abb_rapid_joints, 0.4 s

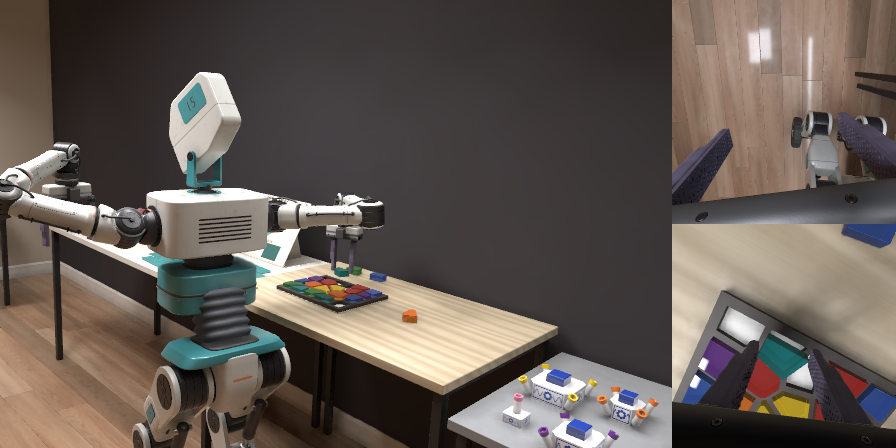R joints 83 139 -84 118 -85 89 -137, 106 -587 72, 0 -1 -100, -90 -44 0, 61. L joints 142 72 -111 121 -61 106 -115, 320 320 228, 0 0 -100, 24 -97 0, 128. Torso joints 281. Base. Camera -1542 810 656, 76 -62 -19, -63 -78 5
T_ROB_R: MoveAbsJ [83.2,138.9,-83.9,117.8,-85.0,88.8,-137.1], vmax, fine, tool0;
T_ROB_R: g_MoveTo 60.6;
T_ROB_L: MoveAbsJ [142.3,71.8,-110.9,121.3,-61.3,106.4,-115.2], vmax, fine, tool0;
T_ROB_L: g_MoveTo 128.0;
Set_torso [280.7];
Set_base [0.0,0.0,0.0];

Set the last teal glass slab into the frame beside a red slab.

T_ROB_R: MoveAbsJ [83.5,139.0,-88.0,117.8,-86.5,85.7,-139.0], vmax, fine, tool0;
T_ROB_R: g_MoveTo 52.7;
T_ROB_L: MoveAbsJ [142.3,71.9,-110.9,121.4,-61.3,106.4,-115.3], vmax, fine, tool0;
Set_base [-0.1,0.0,0.0];
